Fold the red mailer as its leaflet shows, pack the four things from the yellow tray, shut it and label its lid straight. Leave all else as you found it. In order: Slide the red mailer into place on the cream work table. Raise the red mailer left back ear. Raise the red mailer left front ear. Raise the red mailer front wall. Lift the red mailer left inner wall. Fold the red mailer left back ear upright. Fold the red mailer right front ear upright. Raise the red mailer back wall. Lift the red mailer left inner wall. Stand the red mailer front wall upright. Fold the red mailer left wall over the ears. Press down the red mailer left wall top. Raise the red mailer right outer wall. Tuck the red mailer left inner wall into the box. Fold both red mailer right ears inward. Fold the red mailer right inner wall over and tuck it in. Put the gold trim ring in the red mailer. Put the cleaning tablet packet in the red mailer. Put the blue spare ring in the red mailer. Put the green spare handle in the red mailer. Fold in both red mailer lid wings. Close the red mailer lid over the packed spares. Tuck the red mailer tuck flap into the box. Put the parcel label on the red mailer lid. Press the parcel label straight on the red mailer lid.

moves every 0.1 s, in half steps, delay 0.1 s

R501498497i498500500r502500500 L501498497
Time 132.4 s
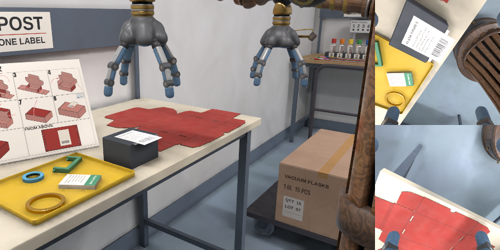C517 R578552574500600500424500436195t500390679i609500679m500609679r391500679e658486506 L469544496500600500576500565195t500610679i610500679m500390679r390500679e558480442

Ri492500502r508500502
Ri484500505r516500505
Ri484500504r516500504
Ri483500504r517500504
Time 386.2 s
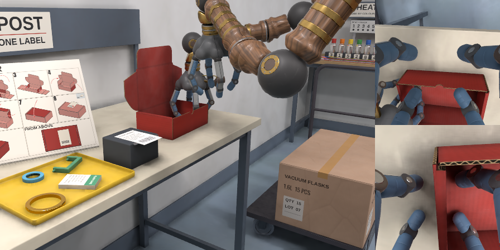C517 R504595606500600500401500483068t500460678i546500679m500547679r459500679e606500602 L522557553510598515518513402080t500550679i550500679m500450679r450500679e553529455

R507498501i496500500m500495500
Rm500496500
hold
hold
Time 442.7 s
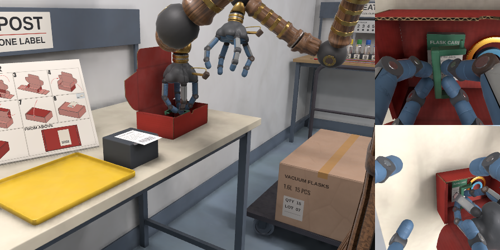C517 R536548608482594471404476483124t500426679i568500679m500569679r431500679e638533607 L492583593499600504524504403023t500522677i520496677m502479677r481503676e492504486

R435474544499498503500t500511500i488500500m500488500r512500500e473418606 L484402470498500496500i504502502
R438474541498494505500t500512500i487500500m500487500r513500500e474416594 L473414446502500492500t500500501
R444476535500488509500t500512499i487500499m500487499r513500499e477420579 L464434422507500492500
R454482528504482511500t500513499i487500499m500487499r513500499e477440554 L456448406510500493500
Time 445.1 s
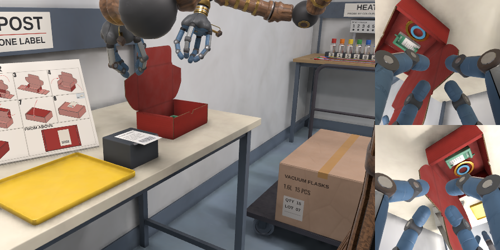C517 R500540629474590465477459412040t500470679i529500678m500529679r471500679e620497643 L453540549516592535440537429038t500529679i529500679m500471679r471500679e481495428

R489496504506476511500e478502494 L482496505513534511500
R488498502506474511500 L482494505510534510500
R489498506507474512500 L482496505510534510500
R489498506506476511500 L482496505512534509500
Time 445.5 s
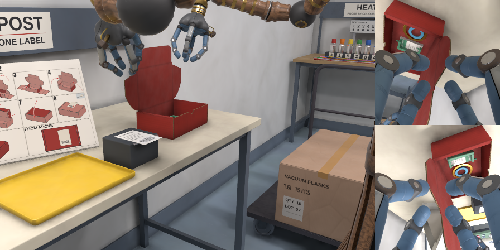C517 R497539630473589464498462408040t500470679i529500678m500529679r471500679e617497642 L449540550519590539421537451038t500529679i529500679m500471679r471500679e480493429

R489496506506476511500 L482496505512534509500
R491496505505480509500 L488496502509528509500
R496498502503490505500 L496496500
L500498500501502502500
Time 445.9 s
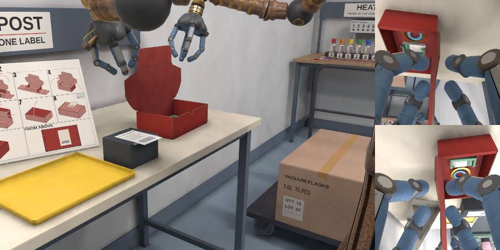C517 R494539632473589462517466408040t500470679i529500678m500529679r471500679e615495643 L445539552523588541410535475038t500529679i529500679m500471679r471500679e478492431

L502498499
L504498498
hold
hold
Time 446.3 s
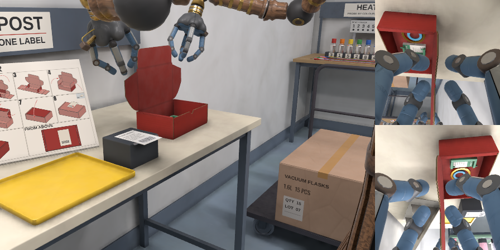C517 R494539632473589462519467408040t500470679i529500678m500529679r471500679e615495643 L445539552522588541409534476038t500529679i529500679m500471679r471500679e478491431

R500500496 L504498500
hold
R501498497
hold
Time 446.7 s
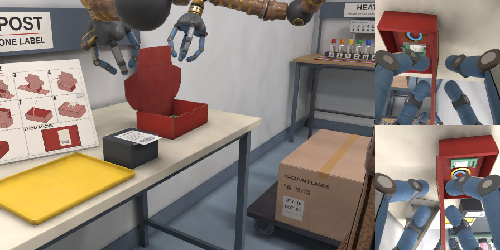C517 R493539632473589462518466408040t500470679i529500678m500529679r471500679e615495643 L445539552522588541409534476038t500529679i529500679m500471679r471500679e478492431

hold
R498518492498500501500t500502500i499500500m500498500r502500500 L507518508t500498500i498500500m500502500r502500500e500502512
R495540482t500502499i496500498m500496498r504500498 L513538516t500497499i496500499m500503499r504500499e502510517
R490548478498498501500t500510496i484500493m500484493r516500493 L515548519t500493496i489500495m500510495r511500495
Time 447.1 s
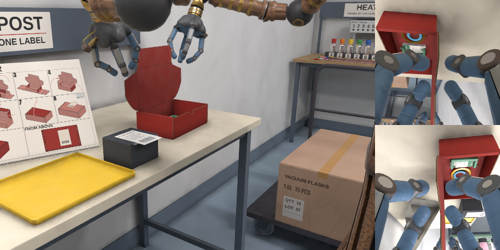C517 R493542631473588462519466408038t500471678i529500678m500529679r471500679e614496642 L446542553522588541409534476036t500528679i528500679m500472679r472500679e478492432

R489546479t500501500i499500500m500498500r502500500 L513546520t500499500i499500500m500501500r501500500
R489544479500500500500t500507496i490500495m500489495r511500495 L514546522t500502501i502500501
R490542478t500497503i507500504m500507504r493500504e484510488 L515542519
R495524487t500502499i497500499m500497499r503500499 L510524510
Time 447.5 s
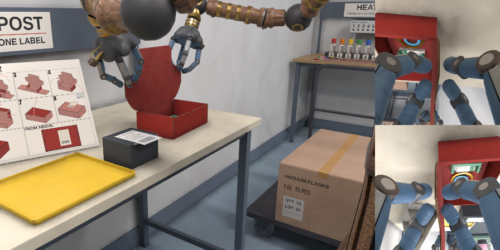C517 R490552626473588461519465408022t500477676i520500675m500519675r481500675e612501638 L448552558523588541409535476032t500526678i525500678m500475678r475500678e480496435

Rt500507497i490500495m500490495r510500495
Rt500497501i504500502m500505502r495500502
R504498498i508500504
Rt500493504m500512506r488500506
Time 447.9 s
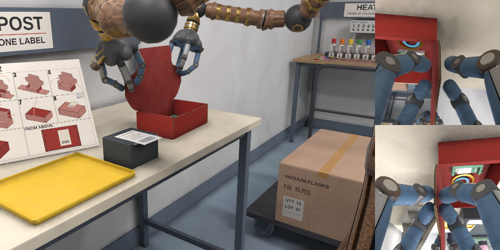C517 R489555625473588461519465408022t500478676i519500675m500519675r481500675e612501638 L449554559522588541409534476033t500527678i526500678m500474678r474500679e481498437

Rt500500501i502500502m500501502r499500502 Lt500498500i498500500m500502500r502500500
Rt500504501i497500501m500496501r504500501 Lt500496500i496500500m500504500r505500500
Rt500505500m500494500 Lt500496500
Rt500505500i495500500m500494500r506500500 Lt500496500i496500500m500504500r505500500
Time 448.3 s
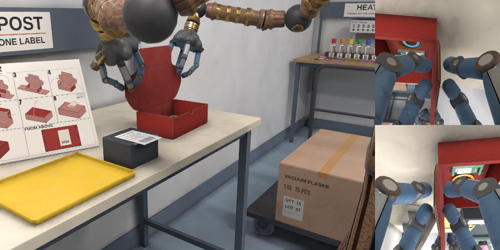C517 R489555625473588461519465408028t500476679i524500679m500523679r477500679e612501638 L449554559522588541409534476028t500524679i524500678m500476679r476500679e481498437

Rt500505500i495500500m500494500r506500500 Lt500496500i496500500m500504500r505500500
Rt500505500i495500500m500494500r506500500 Lt500496500i496500500m500504500r505500500
Rt500505500i495500500m500494499r506500499 Lt500496500i496500500m500505500r505500500
Rt500505500i494500500m500493499r506500499 Lt500496500i496500500m500505500r506500500
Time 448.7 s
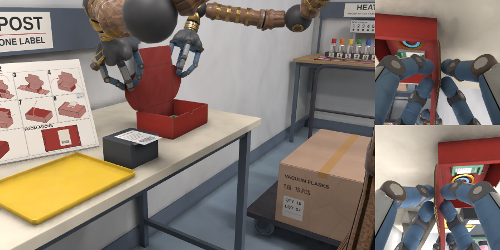C517 R489555625473588461519465408015t500482679i519500679m500517680r483500680e612501638 L449554559522588541409534476019t500519679i519500679m500480679r482500679e481498437

Rt500505500i494500500m500494500r506500500 Lt500496500i496500500m500505500r506500500
Rt500500499i494500500m500499500r505500500 Lt500495500i495500500m500505500r506500499
Rt500499499i494500499r500500499 Lt500495500i495500500m500505500r507500499
Rt500505498i495500497m499492496r506500497 Lt500499500i495500500m499500499r501500499
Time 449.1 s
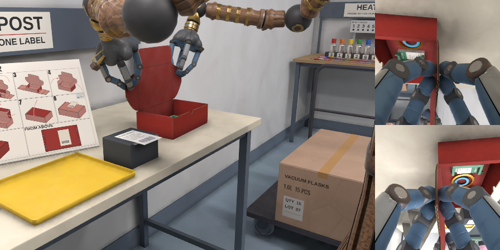C517 R489554625473588461519465408010t500484679i514500680m501515680r487500680e612501638 L449554559522588541409534476010t500515679i515500679m501485680r487500680e481498437

Rt500510496i489500493m499485492r512500493 Lt500498498i497500498m499504497r505500497
Rt500514493i484500489m499479488r519500489 Lt500493496i491500494m499511494r511500493
Rt500513493i482500489m499479488r519500488 Lt500489493i485501490m499518490r518500489
Lt500488493i483501489m499519489r519500488
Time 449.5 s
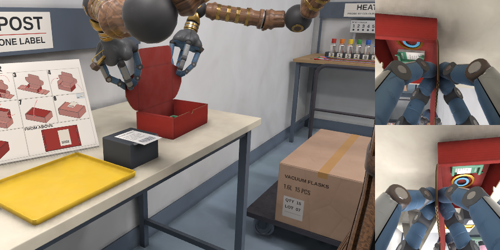C517 R489555625473588461519465408006t500487679i512500679m501512679r489500679e612501638 L449554559522588541409534476007t500513678i513499678m501486679r488500679e481498437

R504496498500502500500r518501489 L503498496500496500500i484501490m499518490
R510496493500516500500i483499489 L511498494500482500500
R518498488502530499500 L519498489500470500500r518499489
R522496481500538500500 L526496488498464501500
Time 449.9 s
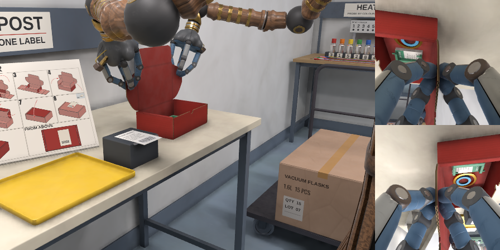C517 R490555624470588463512465407005t500487679i512500679m501512679r489500679e614503637 L450555559519588543412534468005t500512678i512500678m501487678r489500678e482499435

R519496481500538500500 L525496491498462501500e524524478
R516498482500538500500 L525498496501462502500e523524483
R512500480502538499500 L524500498500462500500
R508500477502538499500m496481489 L523500501498462501500t500489494i484499491m496516491r516499491
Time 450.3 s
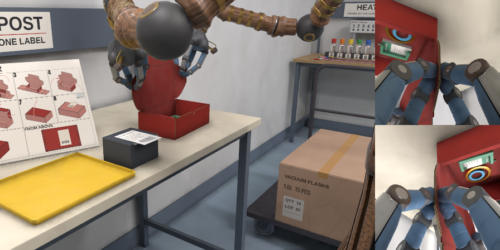C517 R494554621461588474484466407005t500487679i512499679m502512679r490499678e623511633 L454554557505589546424533444005t500513678i512501678m502488678r490500678e488505428

R507500476501538497500 L525500505498462501500
R506500474501536497500 L526500506497462499500
R505498472501536497500 L527500508497462499500
R503498471501538497500 L526500511497464499500t500488493m497515491r517497489
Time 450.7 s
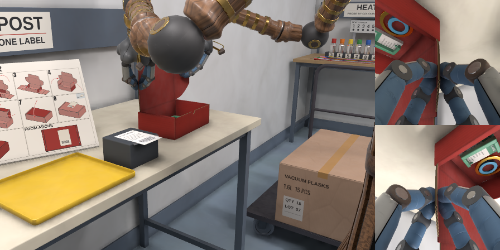C517 R495554618457589487458468415004t500487679i512499679m501511679r489498679e626517627 L458554557492589544444532424005t500513678i512501678m501489678r489501679e494511428

R501500472501538497500 L525500512497464499500
R498500471501536497500m498484490r517504489e483514477 L524500514497462499500
R498500471501536497500 L524500514497462499500
R496502472502536499500 L524502514498464501500i484501490r518496489
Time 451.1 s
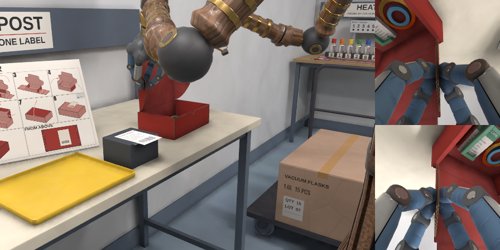C517 R495554614457590500435469431004t500487679i512500679m500510679r489498679e625522621 L462554559480590538468531410004t500513678i512500678m500489678r489502679e498517433

R497504470501536502500 L526504515500464504500
R500504466503536505500r518506489 L528506514503464505500
R504508466507534508500 L532510512505466509500i484503490m500514492r518495489e527526529
R513518466510526515500t500512493i482497489m501484490 L536518503509474516500
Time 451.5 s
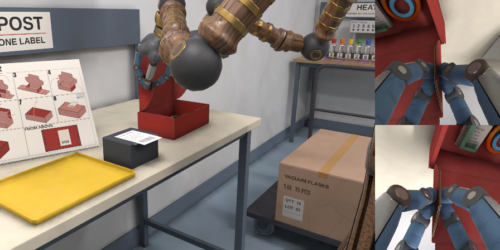C517 R495555609457589514419468451003t500487679i512501679m499510679r488497679e623528613 L466555561468589532493532405004t500512678i512499678m499489678r489502679e503522439

R522524465514516522500e556548431 L540526494512484523500r519494489
R524526469516506525500i482496489r519507489e570532453 L538528491513494525500i484504490
R521526475515500524500e569508492 L532528492513500525500r519493489
R519528481514496522500i482495489r519508489e566490525 L526530493512502523500i484505490m501513492
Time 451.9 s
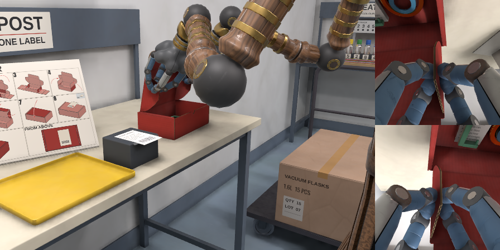C517 R499558604445578529420459457003t500488679i512501679m499510679r488497679e634536600 L472558559450578536498541409003t500512678i512499678m499489678r488503679e515530436

R522536481517494523500r519509489e568480538 L527538490512506526500
R524544482521492523500i482494489m502485491e573480529 L526544486512508530500i484506490r519492489
R524548482522490524500 L526548486511510533500
R523546483521490523500 L525546487510510531500i484507489
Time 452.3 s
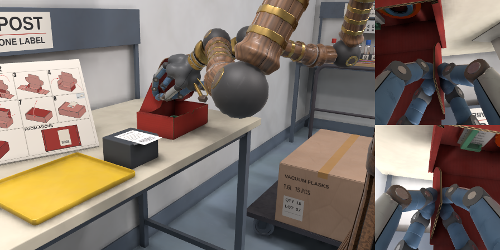C517 R504564602431561538429451449003t500488679i512501679m499510679r488497679e649533605 L476564556435561545487549414003t500512678i512499678m499489678r488503679e524533423

R515532485514492513500i481493488r519510489 L517532493506508519500r519491488
Rm502485491
Ri481492488 Li483508490m501512493
Rr519511488 Lr519490489
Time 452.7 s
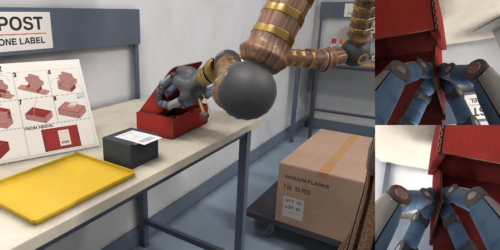C517 R506568601424551540436449443003t500488679i512501679m499510679r488497679e658532605 L478568555429550550478551417003t500512678i513499678m499490678r488503679e526531416

Lt500492496i487504493m501509495r515492492
Ri481491487m503486491r519512488 L504504500t500497498i496502497m500503498r505497497
L503506496t500501500i501500500m500499500r499500500
Ri481490487 L502506495t500501500
Rm502486492 L499504494t500501500i502501500m500499500r499499500
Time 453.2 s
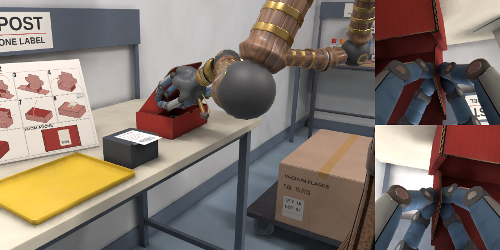C517 R506568601424551540436449443002t500488679i513500679m500510678r489498678e658532605 L478568555430551550478551417006t500514678i514498678m499488678r486504679e525531415

L499502494t500502499i503501499m500498499r499499499
L499502494t500505500i506501500m500493500r494498499
L502500495t500512500i512501500m501487501r487497499
L507494492t500516501i516501501m501482502r480496499
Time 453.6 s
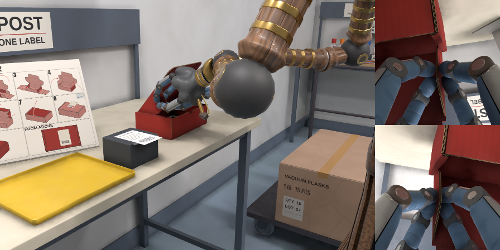C517 R506568601424551540436449443002t500488678i513501679m500510679r489498678e658532605 L478569553430551550477550417014t500518678i518499678m499484677r482504679e525530414

L519484485t500518500i519501501m501480501r474495498
L530478479t500512500i513501501r486498500
Rm502486492 L536474474t500506500r495500501
L530474468498500496500r502501502
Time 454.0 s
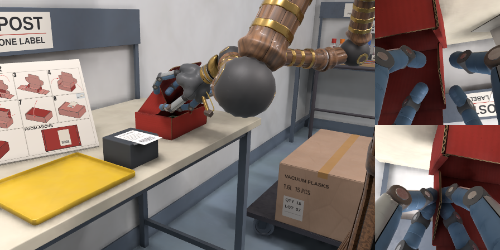C517 R506568600424551540436449443002t500488678i513501679m500510679r489498678e658532605 L482565550430552550477550417053t500537678i536500679m500464679r459499677e524529412

Rr518511489 L506474451494502485500i501500500
L479474432490504473500
L465474428486506466500
Rm503486492 L465472435485508467500
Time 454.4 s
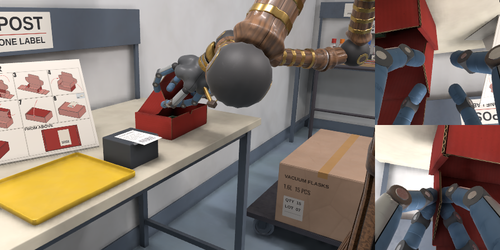C517 R506568600424551540436449443002t500488678i513501679m500510679r489498678e658532605 L482560538439563548482548414056t500538679i538500679m500462679r462500679e520522402

L467470456480512472500e437436477
R504506498501498497500 L469470476476518477500e423436501
L470468496474522482500
L473468508474524485500
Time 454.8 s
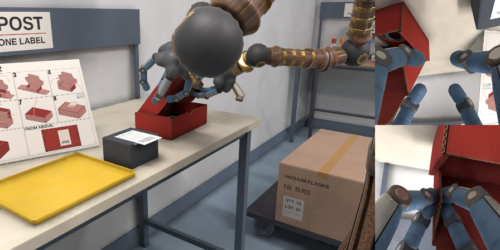C517 R506568600424551540436449443002t500488678i513501679m501510679r489498678e658532605 L476555530458580542481538409056t500538679i538500679m500462679r462500679e507508396

L475470516474524487500
L477470520475524488500
L478470523474524489500
L479472525475526491500
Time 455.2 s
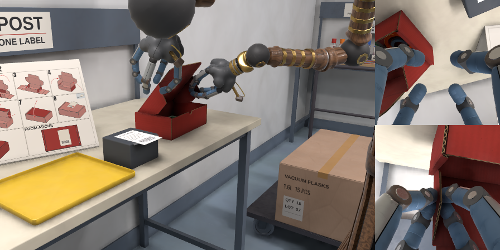C517 R506568600424551540436449443002t500488678i513501679m501510679r489498678e658532605 L471549533473591532467523408056t500538679i538500679m500462679r462500679e489494405

L481476528477528492500
L485478531477528492500
Ri480490487 L488482536479528491500
L491486541482530492500
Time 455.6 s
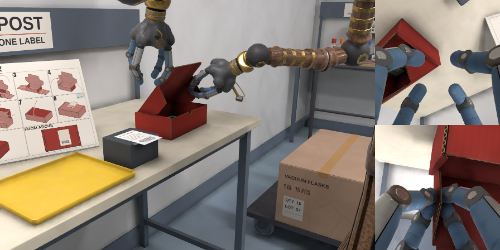C517 R506568600424551540436449443002t500488678i513501679m501510679r489498678e658532605 L467544539485597519449509414056t500538679i538500679m500462679r462500679e475480420

L496494548484532495500
L502498554487534498500
L508504557490534499500
L510508561492536498500
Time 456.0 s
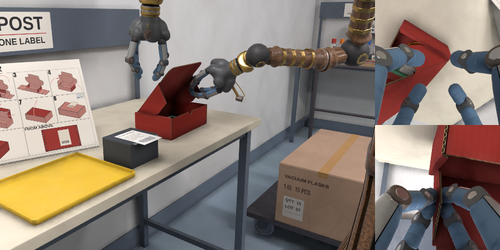C517 R506568600424551540436449443002t500488678i513501679m501510679r489498678e658532605 L466544550492599511430502429056t500538679i538500679m500462679r462500679e469472437

L511510562494536497500e491482580
L511510562494534497500
Rm503487492 L510508561493534499500
L510510561493536499500
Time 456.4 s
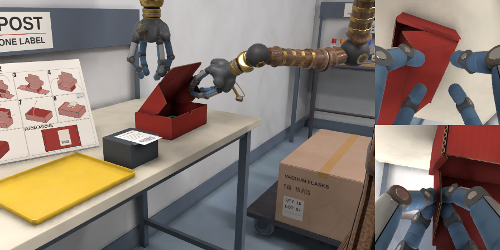C517 R506568600424551539436449443002t500488678i513501679m501510679r489498678e658532605 L468546564497600505413500450056t500538679i538500679m500462679r462500679e467468454

L514512559494536497500
L520518553494534497500
L526524527497522499500
L530528502498510501500e506510511
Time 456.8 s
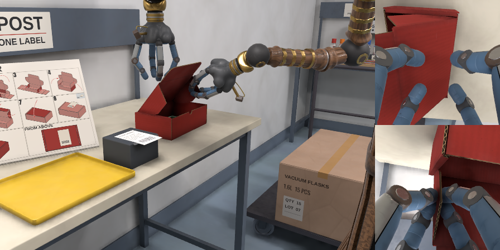C517 R506568600424551539436449443002t500489678i513501679m501511679r489498678e658532605 L472550576500600500403500474056t500538679i538500679m500462679r462500679e468467471

Ri480490487 L520518491
L508504493
hold
L501500497
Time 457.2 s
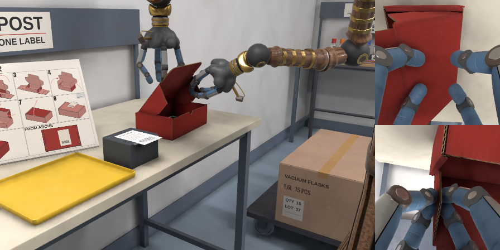C517 R506568600424551539436449443002t500489678i513501679m501511679r489499678e659532606 L475553575500600500403500477055t500538679i537500679m500463678r462500679e469468472

Rt500508495i484493490m503490494r514508492
Rt500503498i495497497m501496498r505503497 Lm500499501
R504504498t500499500i501500500m500501500r499500500 Li501499500
Rt500499500m500501500r499500500
R505502497t500498500i502499500m500501500r498500500
Rt500498499i502499499m500502499r498500499
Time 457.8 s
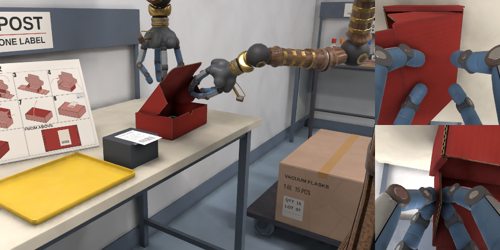C517 R506568600424551539436449442007t500486679i515502679m500513680r487498679e659532606 L475553575500600500403500476055t500538679i538500679m500463679r462500679e469468472

R505500497501500497500t500495499i505499499m500507499r494501499 Lm501499500
R508498498t500489500i512498499m500513499r488502499
R511494496t500485501i518498499m500516500r483502500 Lm501499500
R522484490t500482501i518499500m500518501r482501501
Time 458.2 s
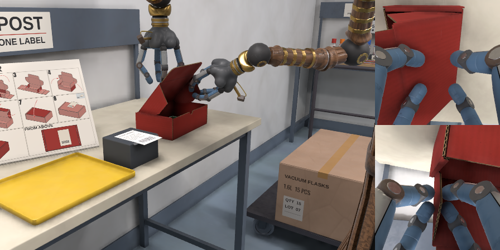C517 R507568600424552539435450442023t500478678i522501678m500521678r479499677e659531606 L475553575500600500403500476056t500538679i538500679m500462679r462500679e469468472

R532476483i513500501m500514501r486500501
R539474479r492500501 Li501500501
R541472483497500499500t500497500e525488509
R548472508485502494500e535476522
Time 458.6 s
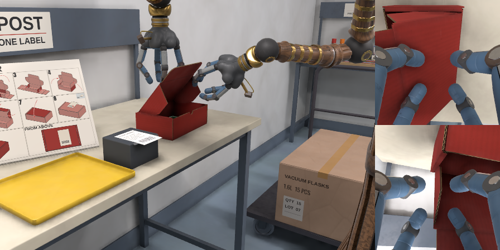C517 R514564596424553539435450442054t500463679i537500679m500537679r463500679e663529608 L475553575500600500403500476056t500538679i538500679m500462679r462500679e469468472

R554472532474502489500e543462538 L504502495m501499500
R560472547468502488500 L517516486m500499500
R559470545467504486500 L531532477502500499500
R554468532470504482500 L533538473i500500499
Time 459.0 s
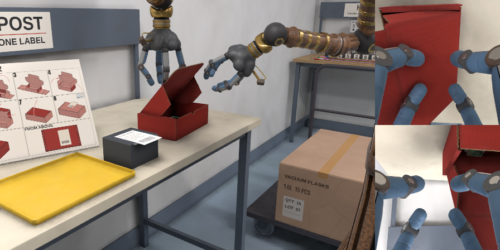C517 R526558603429564529431445454056t500462679i538500679m500538679r463500679e673521615 L477556574500600500403500476055t500538679i538500679m500463678r462500679e469469471

R545466516472504479500 L527538474
R533466494478506473500 L520536478
R520466473483506468500 L516536482m501498501
R512466459485504467500 L513532486e504512500
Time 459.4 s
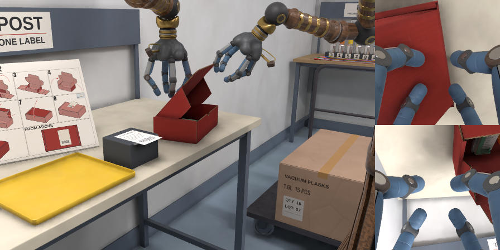C517 R536552604443580518420450467056t500462679i538500679m500538679r463500679e675513624 L483564569501600500403501476055t500538679i538500678m500463678r462500679e470475467

R507468455487504468500 L509524488m501498501
R506480469493502479500 L504512491m501498501
R501492486
hold
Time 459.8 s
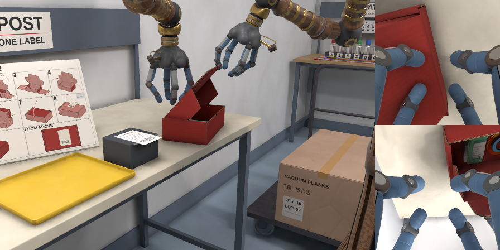C517 R538547597458590512412463472056t500462679i538500679m500538679r463500679e659515627 L484568567501600500403501476056t500538679i538500678m500462679r462500679e471477465

hold
hold
hold
hold
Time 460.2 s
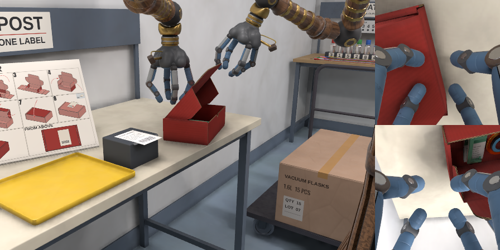C517 R538547597458590512412463472056t500462679i538500679m500538679r463500679e658516627 L484568567501600500403501476057t500538679i538500678m501461679r462500679e471477465

L499500498m500499500
Lm499500500
R501498497 L501498497
hold
